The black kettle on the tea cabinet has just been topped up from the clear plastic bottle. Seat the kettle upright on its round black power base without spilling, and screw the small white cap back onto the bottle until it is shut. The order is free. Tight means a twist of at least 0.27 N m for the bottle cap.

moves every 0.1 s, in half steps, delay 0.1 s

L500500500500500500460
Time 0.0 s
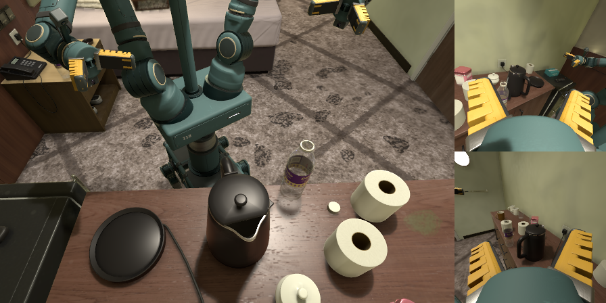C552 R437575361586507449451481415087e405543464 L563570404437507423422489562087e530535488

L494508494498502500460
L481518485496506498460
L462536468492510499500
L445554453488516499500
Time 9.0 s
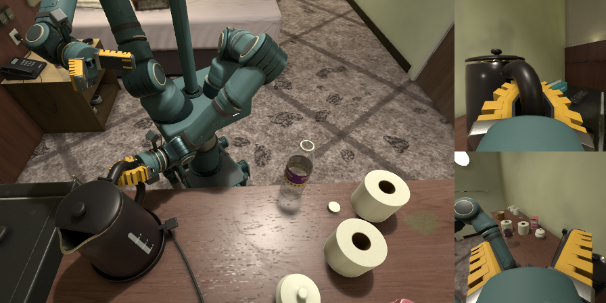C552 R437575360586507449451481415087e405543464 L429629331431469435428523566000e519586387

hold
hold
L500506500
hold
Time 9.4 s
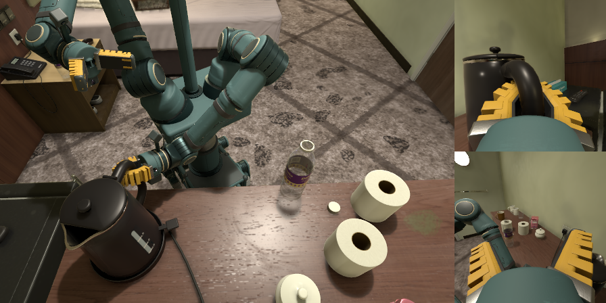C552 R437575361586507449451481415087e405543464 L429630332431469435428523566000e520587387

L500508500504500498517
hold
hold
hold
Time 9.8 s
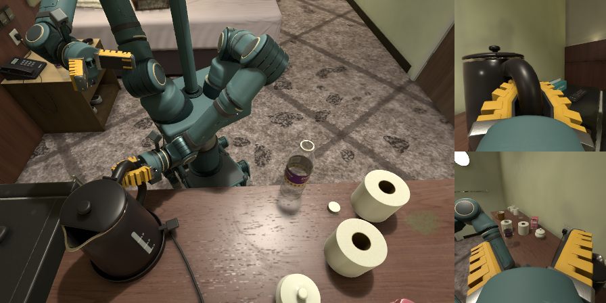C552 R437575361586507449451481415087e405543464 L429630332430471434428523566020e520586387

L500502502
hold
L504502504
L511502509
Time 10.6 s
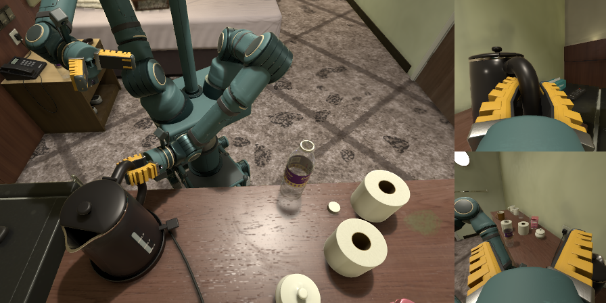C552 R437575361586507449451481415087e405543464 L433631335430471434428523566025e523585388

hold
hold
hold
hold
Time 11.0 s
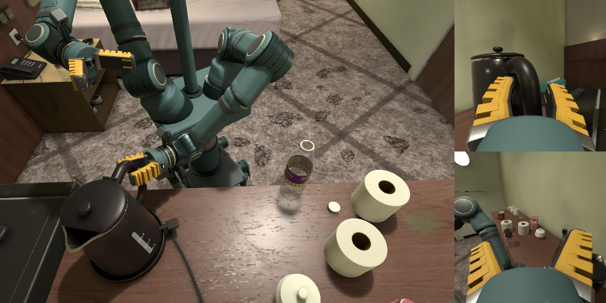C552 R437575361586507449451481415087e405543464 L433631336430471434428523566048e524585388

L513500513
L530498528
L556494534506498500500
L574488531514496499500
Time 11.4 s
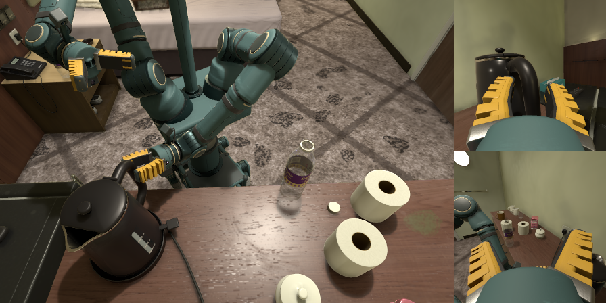C552 R437575360586507449451481415087e405543464 L437631339430471434428523566048e526584389

L583478511524494498500
L585470488534492498500
L587464476538492498500
L587464476540490497500
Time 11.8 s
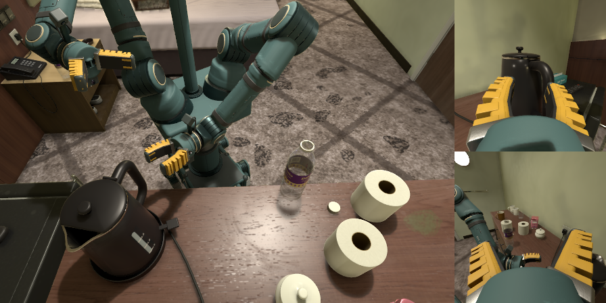C552 R437575360586507449451481415087e405543464 L454626340433486427425511566048e538573400

L585466477540490497500
L587464474540490497500
L589466474540490497500
L589468476540490497500
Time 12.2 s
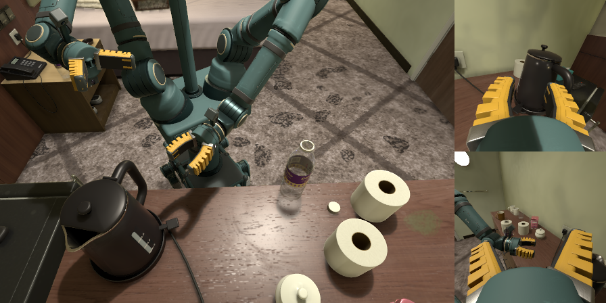C552 R437575361586507449451481415087e405543464 L472619335439508421421494561048e546560416

L585472478540490499500
L587474478540488499500
L589478478540488499500
R504500500 L587482480538488500500
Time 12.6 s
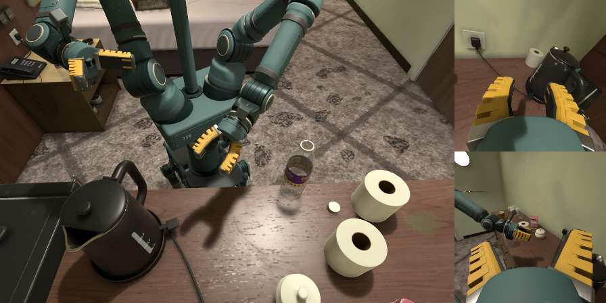C552 R437575361586507449451481415087e405543464 L490613331445531422417479551048e553555430

R518506493502496500500 L591486480538486500500e584566521
R537512486502490500500 L593488480538486502500e569564514
R562522472504480500500 L591492482540486501500e547548507
R586530462506474498500 L587496484538486502500e526532500
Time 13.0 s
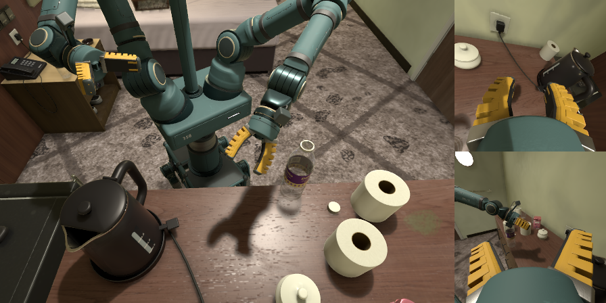C552 R442576359588507453455481413087e404542461 L509610327452551428413466535048e568565436

R599534458508470497500 L587500484538484502500e514520495
R604536459508470499500 L587504486536484504500
R604536461506472500500 L589506488536482504500
R604540463506474498500 L589510488536480502500
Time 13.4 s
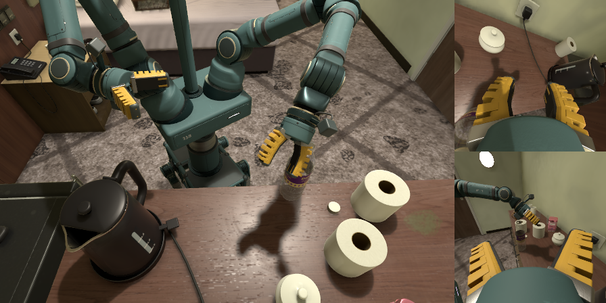C552 R463583351596509473475487404087e398536437 L527609324458567439411458515048e572571435

R604544465506476498500 L587516488536480500500
R600550471506480498500 L586522490536480498500
R601556479506486496500 L586530494534476498500
R595560486506494496500 L580538497532476494500
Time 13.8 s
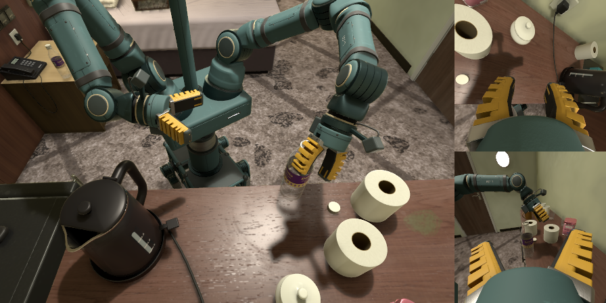C552 R484593344599508489490491401087e401535408 L545613322466581453410457490048e571573430

R594568492506500496500 L576550501529474490500
R590572498504504496500 L570558505527474486500
R587576506504510496500 L561570510523476482500
R583580513504514496500 L551578515519476481500
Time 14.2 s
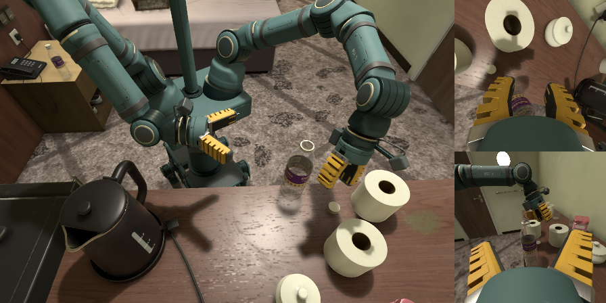C552 R503607343599504490490495401087e411539385 L561624323479592466412467466048e569575425

R579582517504518496500 L539584518515476477500
R579584517504520496500 L533588518514476475500
R577584517502522496500 L529588518512478475500
R573580517502520496500 L527586518510480475500
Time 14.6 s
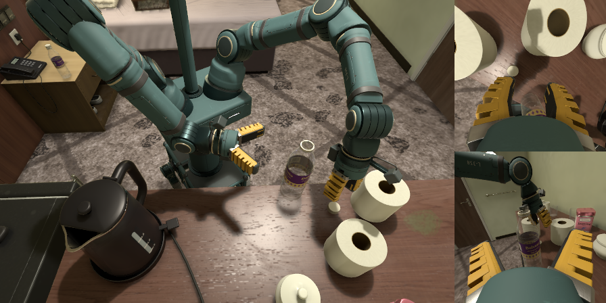C552 R520624347598502478478498402087e427549366 L569642326500597474415486449048e568576422

R557564514502516498500 L523570517509484479500
R539542510502510498500 L517550513507488486500
R516518505 L508524507
R506506504500502500500
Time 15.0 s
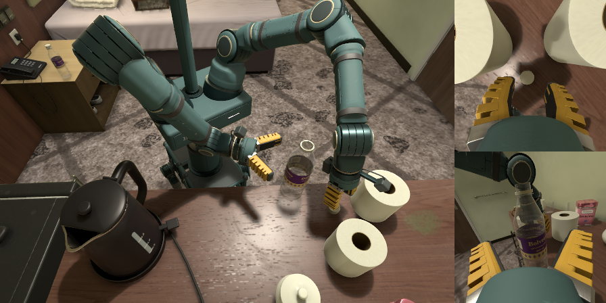C552 R531635349595500469469500405087e444560355 L574655330514597481420499439048e566578419

R500500500
hold
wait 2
R512500495 L502512500500498500500
R525500490 L504526498500496500500
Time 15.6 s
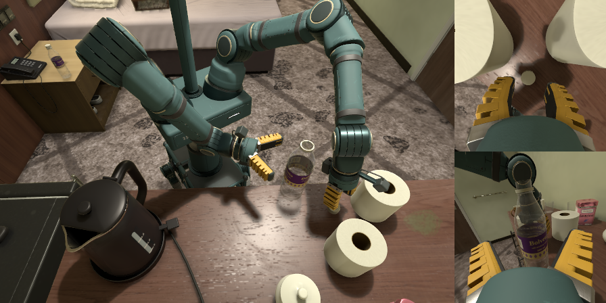C552 R531635349595500468468500405087e445561355 L574655330514597481420500439048e566578418

R541502485 L506540498500494500500
R553502481 L506548496
R557500480 L504548498
R553500483 L500540500500498500500
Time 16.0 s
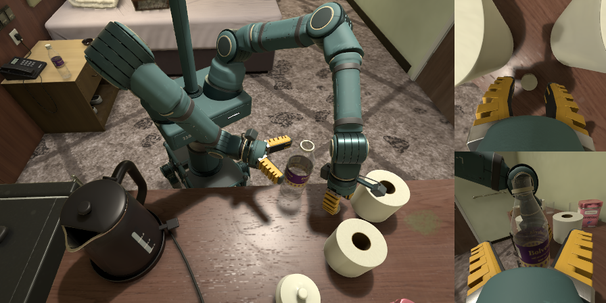C552 R539636346595500468468500405087e450563354 L574662329515597481422500437048e566581416

R543498485 L500532502
R531498490 L498526500
R518500493 L500516500
hold
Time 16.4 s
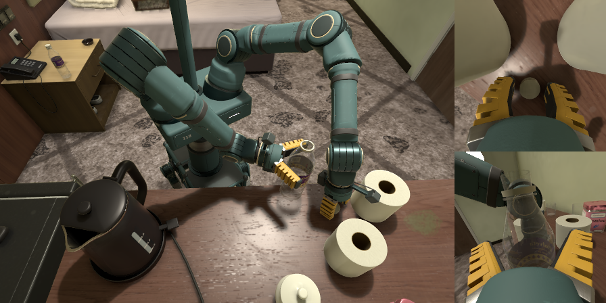C552 R548635343595500468468500405087e454565354 L575670329515597481423500436048e567585414

L500500500
R498500502500500500467 L500500500500500500475
hold
R500500500 L500500500
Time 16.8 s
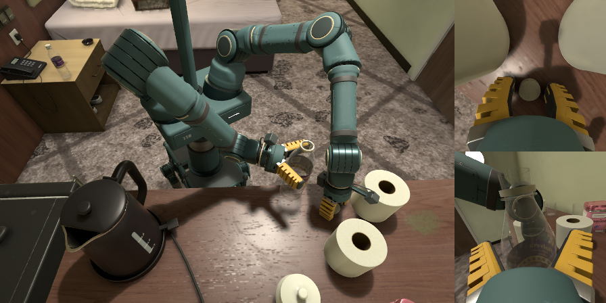C552 R549636343595500468468500405087e455566354 L575670329515597481423500436048e567585414

hold
hold
hold
hold
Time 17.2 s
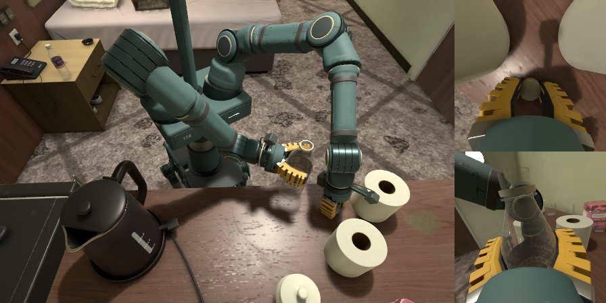C552 R549636343595500468468500405061e455566354 L575670329515597481423500436029e567585414

R500500500
L500500500500500500494
hold
hold
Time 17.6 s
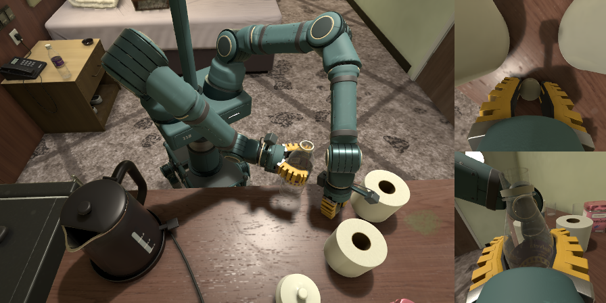C552 R549636343595500468468500405054e455566354 L575670329515597481423500436029e567585414

hold
hold
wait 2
L500484500
L502462500500498498500
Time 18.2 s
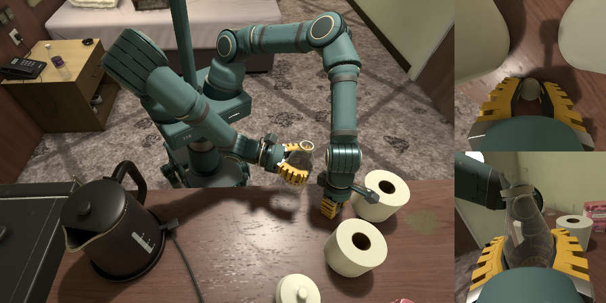C552 R549636343595500468468500405054e455566354 L575670329515597481423500436029e567585414

L504428498500488496500
L508406495498476494500
L512390493497468492500
L512388493497464490500
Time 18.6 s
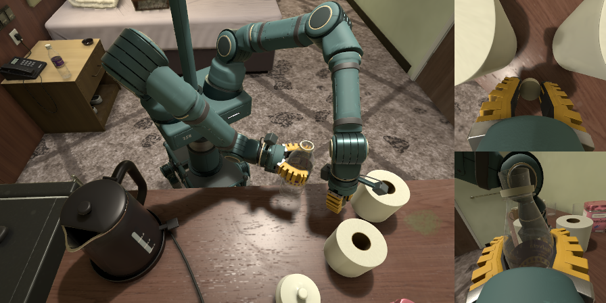C552 R549636343595500468468500405054e455566354 L575657329519596482428501430029e564578416

L512384493497464490500
L512388495499464490500
L512388495499464490500
L512388493497464490500
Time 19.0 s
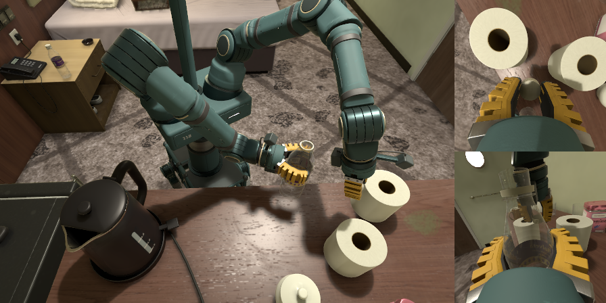C552 R549636343595500468468500405054e455566354 L578634328529595486449504414029e558570417

L508392495497464490500
L502394498497462488500
L482414505497462488500
L463434514497462488500
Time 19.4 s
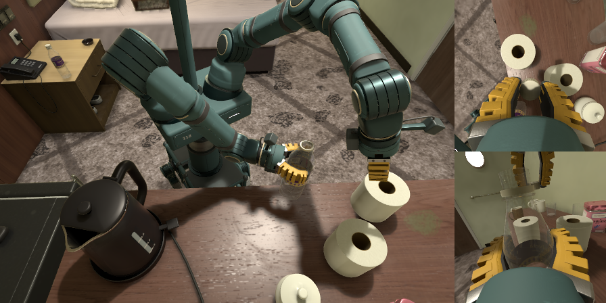C552 R549636343595500468468500405054e455566354 L579611327539592494473505404029e550565414

L440464526497462490500
L422486533497464490500
L406506540499464490500
L399516543499466492500
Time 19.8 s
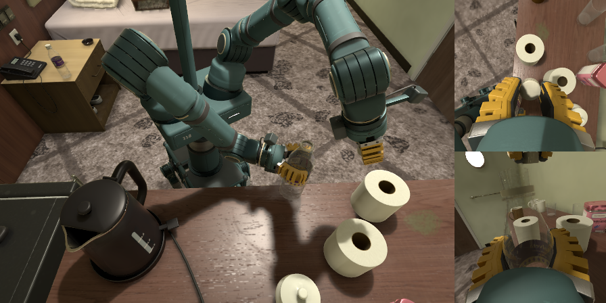C552 R549636343595500468468500405054e455566354 L568602332546589503500503400029e543559415

L399522543497466492500
L404522540497468492500
L424518531500474494500
L449512521500484498500
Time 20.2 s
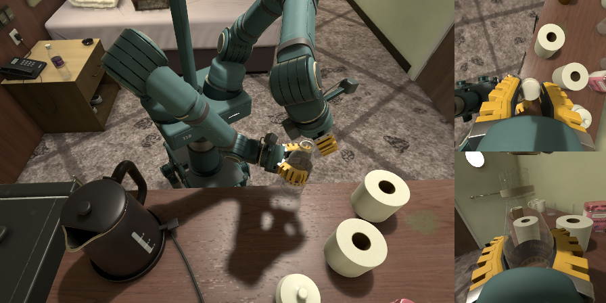C552 R549636343595500468468500405054e455566354 L548606340550585512524500403029e535553417

L475508510500492500500
hold
hold
hold
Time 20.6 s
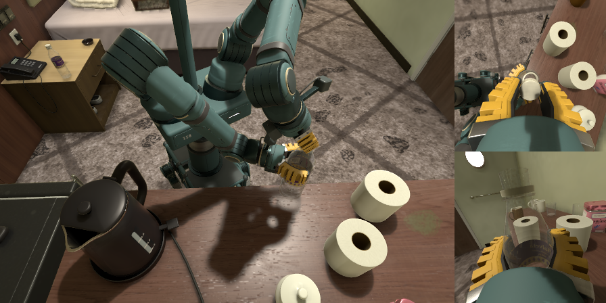C552 R549636343595500468468500405054e455566354 L541607343551585516531500405029e533552417

L500500500
L502500500
L508508501
L514516501
L520514505
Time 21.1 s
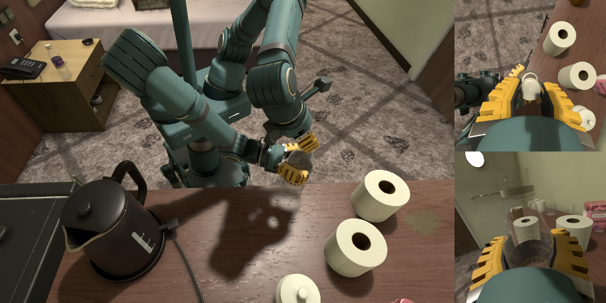C552 R549636343595500468468500405054e455566354 L541608343550585516531500405029e533552417

L520506505500500502500
L514500503495500514500
L508502501492500527500
L508506503488500533500
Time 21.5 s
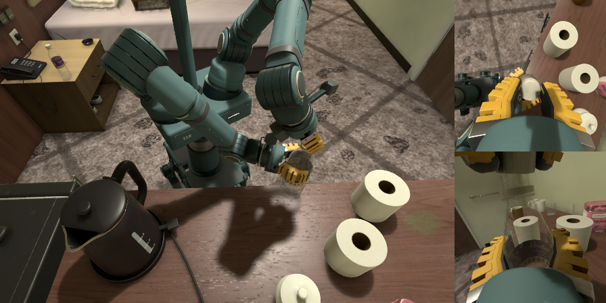C552 R549636343595501468468500405054e455566354 L544610344547587515531500405029e535552418

L506508502488500535500
L502508500492500529500
L500506498493500520500
L498504498491500521500
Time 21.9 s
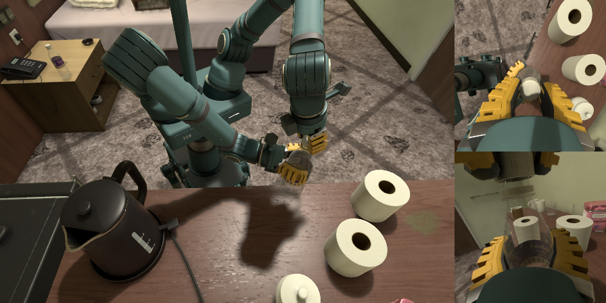C552 R549635343595500468468500405054e455566354 L546611344527596509531500405029e542552423

L502504500490500527500
L502504500490500533500
L504504500492508531500
L502504500495544520500
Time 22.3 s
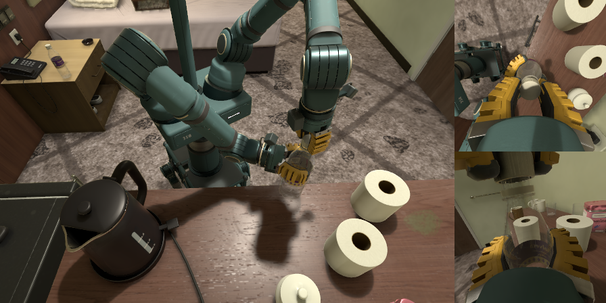C552 R549636343595500468468500405054e455566354 L546611344509600503531500405029e546553427

L502504498499586508500
L500504498500610502500
L500504496500616500500
L500504496500616500500
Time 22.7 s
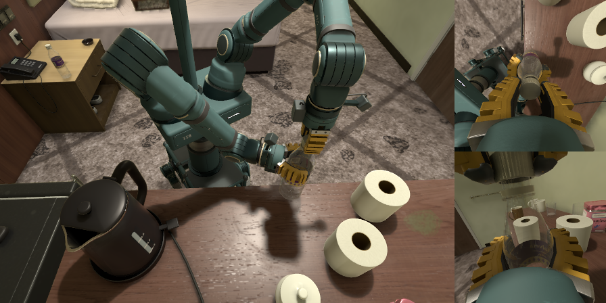C552 R549636343595501468468500405054e455566354 L546611344500600500482500402029e551555428

L500504498500614500500
L500504498500614500500
L500504498500614500500
L500504498500616498500
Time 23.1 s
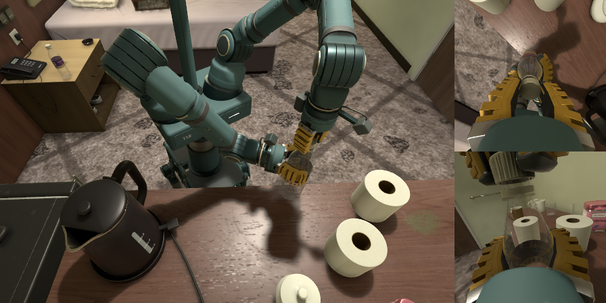C552 R549636343595500468468500405054e455566354 L545612344499600500416500445029e555558428

L500504498500614498500
L498504498500614500500
L498504498500616500500
L498504498500616500500
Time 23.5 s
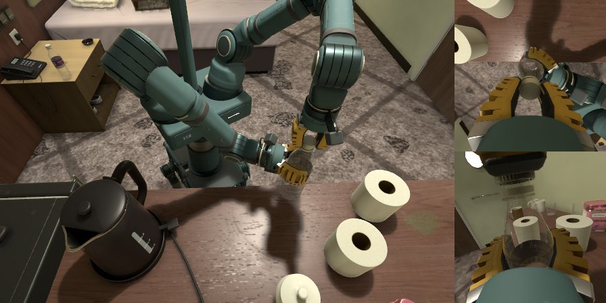C552 R549636343595500468468501405055e455566354 L545612344500600500402500522029e559562427

L498504498500618500500
L498504500500614500500
L498504500500616500500
L498504500498616500500
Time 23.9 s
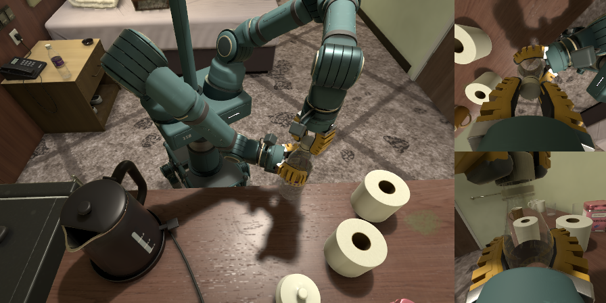C552 R549636343595500468468501405055e455566354 L545612344500600500449500586029e563566426

L498504500498616500500
L498504500500616498500
L498504500500616498500
L500504500500614500500
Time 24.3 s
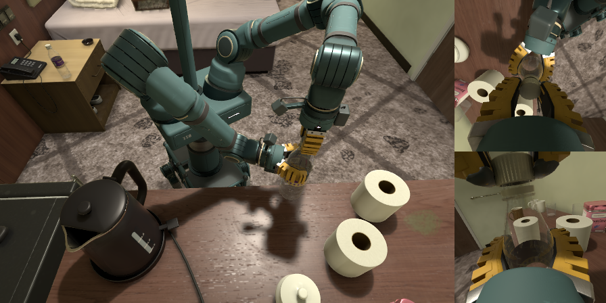C552 R548636343595500468468500405054e455566354 L545612344500600500528500596029e566571426

L502504502500616500500e520532493
L502504502500614500500
L500504500500616500500
L500504500500614500500
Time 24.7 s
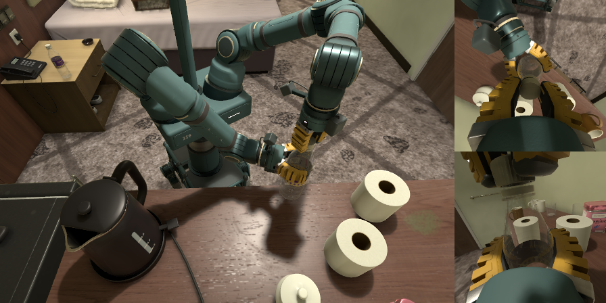C552 R549636343595500468468500405054e455566354 L545612345500600500589500547029e570576424

L502504500500610500500
L502502500500572500500
hold
hold
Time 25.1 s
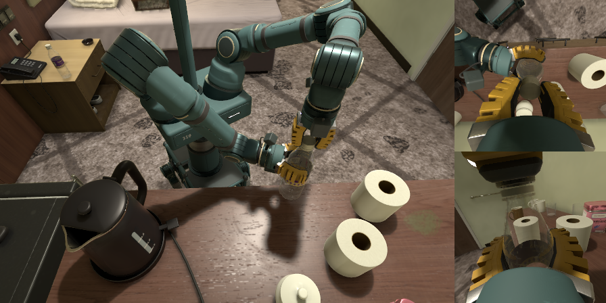C552 R549636343595500468468500405054e455566354 L545612345500600499598500479029e572581423

hold
L500502500502500500513
hold
hold
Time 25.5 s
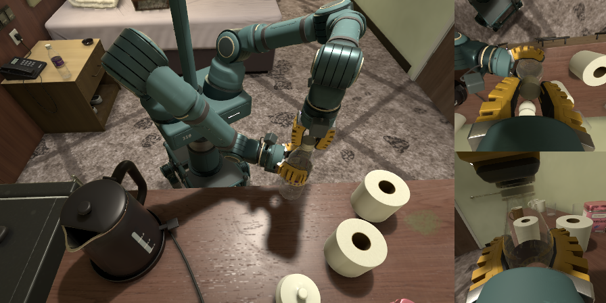C552 R549636343595500468468500405054e455566354 L545612345500600500597500477029e571581423

hold
hold
hold
L500500500500476500500
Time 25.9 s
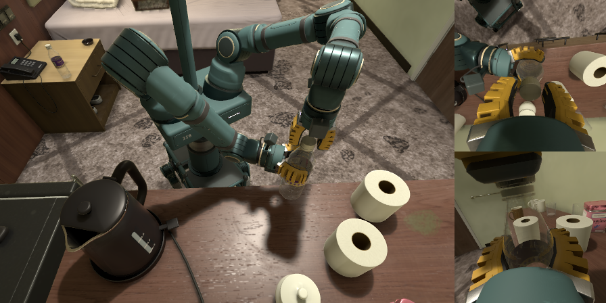C552 R549636343595500468468500405054e455566354 L545613345500600500597500477041e571581423

L498500500500432500500
L498500500500400500500
L498500498500388500500e490480507
L498500498500384500500
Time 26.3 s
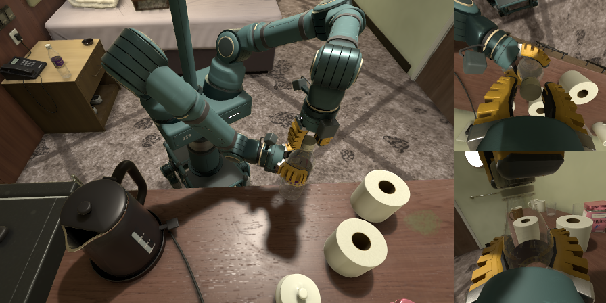C552 R549636343595500468468500405054e455566354 L545613345500600500596500527041e570578424

L500498498500384500500
L500498498500384500500
L500498498500384500500
L500500498500384500500
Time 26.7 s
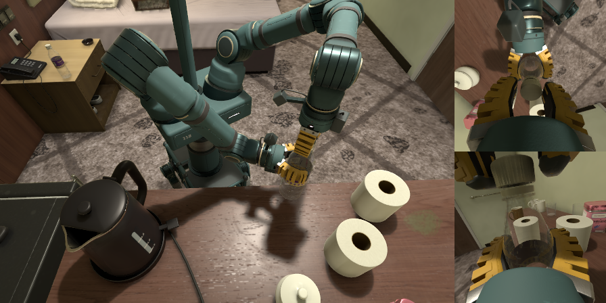C552 R549636343595500468468500405054e455566354 L545613344500600500545500589041e568573425

L500500500500384500500
L502500500500386500500
L502500500500386500500
L502500500500386500500
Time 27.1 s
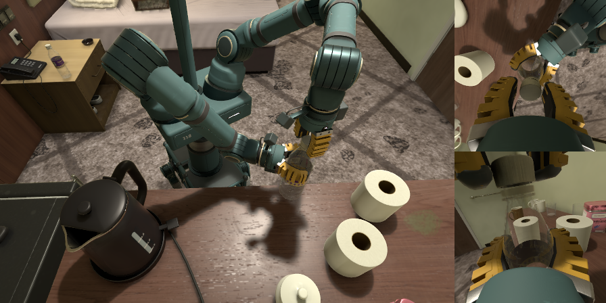C552 R549636343595500468468500405054e455566354 L545613344500600500466500594041e564568426

L500500500500384500500e486482503
L500498500500384500500
L500500500500384500500
L500498500500410500500
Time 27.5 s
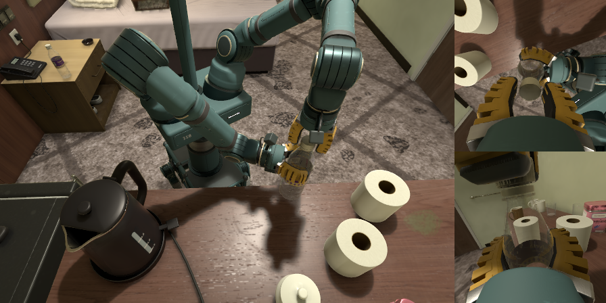C552 R549636343595500468468500405054e455566354 L545612344500600500407500538041e561564427

L500500500500454500500
hold
hold
L500500500500500500475
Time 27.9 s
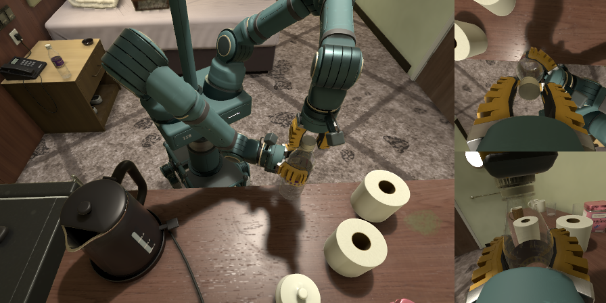C552 R549636343595500468468500405054e455566354 L545612344500600500400500508041e559561427

hold
hold
hold
hold
hold
